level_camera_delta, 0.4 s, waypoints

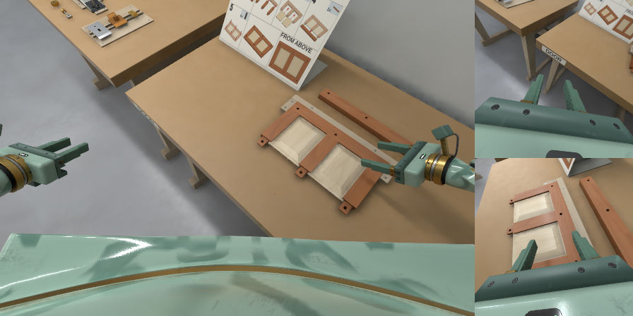R 367 525 288, -53 61 59, 75 1 66, 69. L -393 461 277, 23 58 78, 96 0 -29, 40. Base. Camera 1469, 0 88 47, 100 0 0

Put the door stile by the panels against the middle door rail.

R500499499500500500500 L500499499500498500500 B508494520
